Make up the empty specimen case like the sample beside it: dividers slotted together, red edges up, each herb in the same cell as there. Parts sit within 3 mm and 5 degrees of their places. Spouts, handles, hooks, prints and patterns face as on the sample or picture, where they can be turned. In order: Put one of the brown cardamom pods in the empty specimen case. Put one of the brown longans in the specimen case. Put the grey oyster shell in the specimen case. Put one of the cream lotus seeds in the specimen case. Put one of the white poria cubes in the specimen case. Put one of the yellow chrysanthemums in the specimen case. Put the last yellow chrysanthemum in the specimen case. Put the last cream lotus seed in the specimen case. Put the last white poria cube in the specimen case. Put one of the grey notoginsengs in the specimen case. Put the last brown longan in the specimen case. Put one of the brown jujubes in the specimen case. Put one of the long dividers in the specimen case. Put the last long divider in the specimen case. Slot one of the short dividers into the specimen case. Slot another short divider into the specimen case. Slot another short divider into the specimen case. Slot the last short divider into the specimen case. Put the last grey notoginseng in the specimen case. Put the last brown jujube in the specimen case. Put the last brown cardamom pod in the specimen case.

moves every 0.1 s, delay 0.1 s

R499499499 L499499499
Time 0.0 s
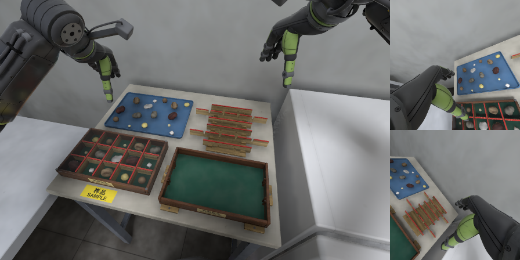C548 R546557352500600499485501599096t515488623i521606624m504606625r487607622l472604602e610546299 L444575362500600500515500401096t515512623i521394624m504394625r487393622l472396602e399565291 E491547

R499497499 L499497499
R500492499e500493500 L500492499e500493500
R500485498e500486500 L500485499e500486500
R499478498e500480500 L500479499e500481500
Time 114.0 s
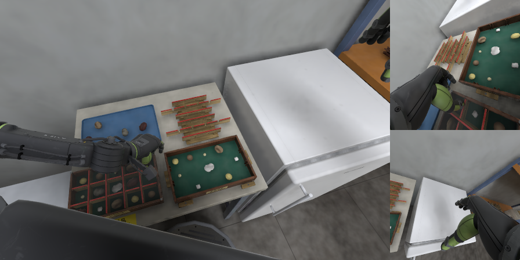C556 R585555330500600499520501598096t515488623i521606624m504606625r487607622l472604602e627544258 L465647322502600502455503411032t515485625i515421626m506457574r490460566l479461560e383566294 E512556

L470501514500481501500e492493492
L470502515500481501500e495495494
L471502515500481500500e495495494
L470502514499481500500
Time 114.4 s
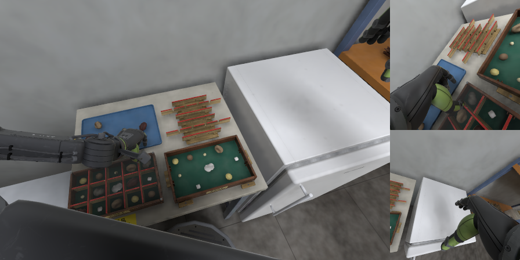C556 R585555330500600499520501598096t515488623i521606624m504606625r487607622l472604602e627544258 L452648329501600502482502402032t515486624i515421626m506457574r490460566l479461560e380564289 E512556

L470501514500482500500
L470502514500482501500
L471503514500481501500
L471503514500481500500
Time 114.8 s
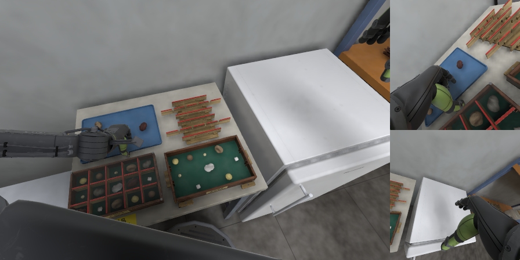C556 R585555330500600499520501598096t515488623i521606624m504606625r487607622l472604602e627544258 L439649335501600501510501400032t515486624i515421626m506457574r490460566l479461560e378563286 E512556

L470503514500481500500
L470503514500481501500
L470503514500482501500
L471503514499482500500
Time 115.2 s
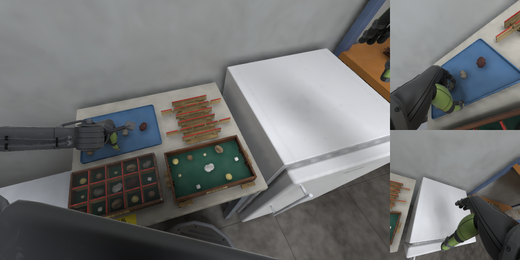C556 R585555330500600499520501598096t515488623i521606624m504606625r487607622l472604602e627544258 L426651342500600501538501407032t515486624i515421626m506457574r490460566l479461560e377562285 E512556

L473502513500483500500
L478502511500486500500
L487501506500491500500
hold
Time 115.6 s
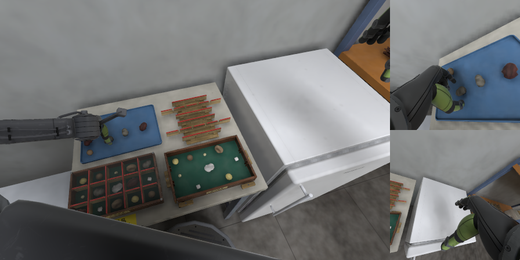C556 R585555330500600499520501598096t515488623i521606624m504606625r487607622l472604602e627544258 L415653347501600500558500418032t515486624i515421626m506457574r490460566l479461560e378563286 E512556

hold
hold
L500499499
Lt500494500i500505500
L500504500500501501500e503501505
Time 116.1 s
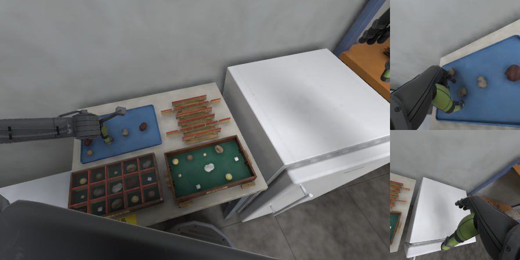C556 R585555330500600499520501598096t515488623i521606624m504606625r487607622l472604602e627544258 L415653347501600500559500419032t515486624i515421626m506457574r490460566l479461560e378563286 E512556

L500510500i500506500e504502507
L501513500t500496500i500506500
L501512499t500496500i500506500
L500509499t500496500i500506500
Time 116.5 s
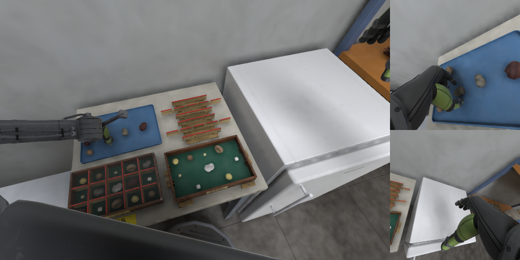C556 R585555330500600499520501598096t515488623i521606624m504606625r487607622l472604602e627544258 L415657348500600500558500419022t515479624i515429626m506457574r490460566l479461560e379564288 E512556

L500505499t500496500i500506500
Lt500496500i500506500
Lt499495500i500507500
Lt499495500i500507500
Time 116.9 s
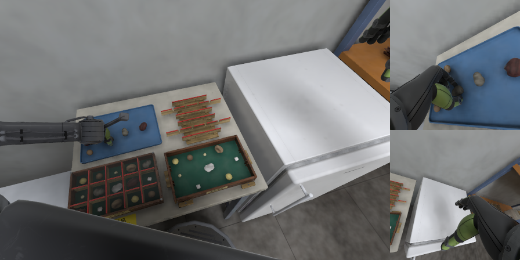C556 R585555330500600499520501598096t515488623i521606624m504606625r487607622l472604602e627544258 L415660348500600500558500419013t515474625i515436626m506457574r490460566l479461560e380565289 E512556

Lt500499500i500503500
Lt501497499i501504498m500500499r500500499l500500499
Lm500500498r500500498l500500498
Lt501493499i501505499m500500497r500500497
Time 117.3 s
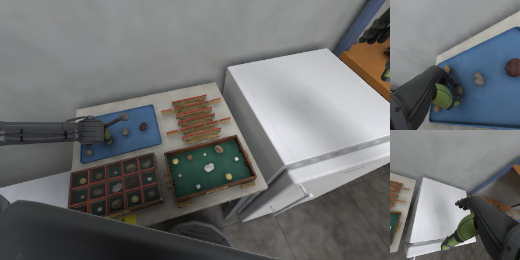C556 R585555330500600499520501598096t515488623i521606624m504606625r487607622l472604602e627544258 L415660348500600500558500419011t515474625i516439626m506456574r490460566l479461559e380565289 E512556

Lt500494499l500500498
hold
hold
L500491499
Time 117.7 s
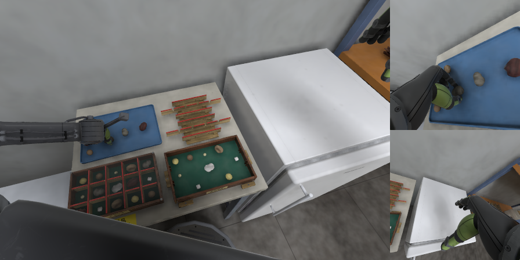C556 R585555330500600499520501598096t515488623i521606624m504606625r487607622l472604602e627544258 L415660348500600500558500419010t515472625i516438626m506456571r490460563l479461557e380565289 E512556

L501482499500501500500
L507470499500503500500
L517463498501506500500
L532469497501510500500
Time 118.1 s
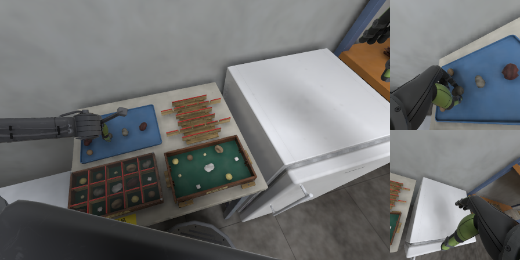C556 R585555330500600499520501598096t515488623i521606624m504606625r487607622l472604602e627544258 L417650347500600501556501417010t515472625i516438626m506456571r490460563l479461557e378562287 E512556

L545481496501512500500
L552490497501513500500t502495499m500500499r500499499e515506523
L553495496501514500500e519508526
L553498496502514500500e522510527
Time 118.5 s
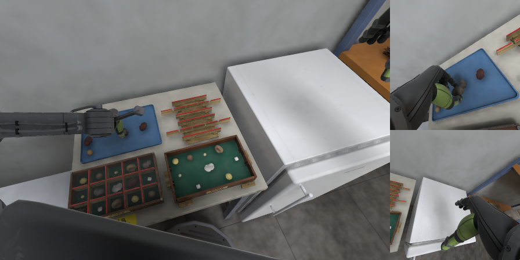C556 R585555330500600499520501598096t515488623i521606624m504606625r487607622l472604602e627544258 L436643346500600502540502408010t515473625i516438626m506456571r490459563l479461557e381563291 E512556

L554499495501514500500
L553499495501514500500
L553499495501514500500
L553499495502513499500e532511525
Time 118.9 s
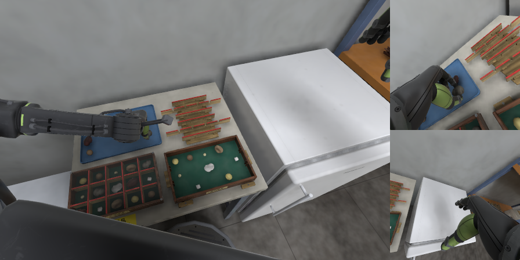C556 R585555330500600499520501598096t515488623i521606624m504606625r487607622l472604602e627544258 L459643344500600504520504402010t516473625i516438626m506456570r490459562l479461557e391567302 E512556

L553499496502513499500e534508525
L552499496502514500500
L553499496501514500500
L553499496501514500500e538508518
